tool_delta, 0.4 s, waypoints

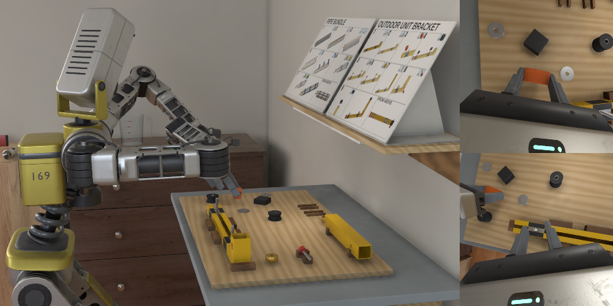R -45 503 1897, 48 83 29, 52 0 -85, 33. L 17 572 2075, 55 84 -5, -8 0 -100, 47. Base. Camera 1431, 0 21 98, 100 1 0

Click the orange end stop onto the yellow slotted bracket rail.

R563561589505505493525 L490530486477499535490
